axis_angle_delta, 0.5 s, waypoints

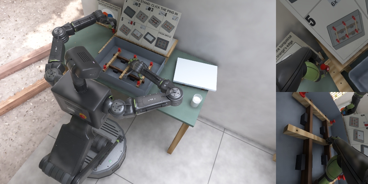R 441 -125 837, 30 -16 -94, 54 84 3, 96, tips 14 -36 106, 21 126 110, 4 126 111, -13 128 108, -30 122 87. L 676 208 894, 6 -1 -100, -98 18 -6, 1, tips 15 -34 124, 16 -57 125, 6 -44 69, -10 -40 60, -22 -40 54. Base. Camera -418 -514 2002, 51 21 -84, 46 -89 6

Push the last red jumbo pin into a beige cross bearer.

right position: -0.3 -0.5 -1.9; rotation: -0.78 0.62 -0.04 4.5; thumb: 0.2 0.2 0.1; index: 0.9 -2.2 1.0; middle: 0.1 -0.1 0.1; ring: 0.0 0.0 0.0; little: 0.0 0.1 -0.1
left position: -6.6 -1.8 6.0; rotation: 0.02 0.01 -1.00 7.6; gripper: 0.0; thumb: 0.1 -0.6 -0.2; index: 0.1 0.4 -0.1; middle: 0.0 -0.1 -0.2; ring: 0.0 -0.1 -0.1; little: 0.0 0.0 0.0
base: 0.0 0.0 0.0
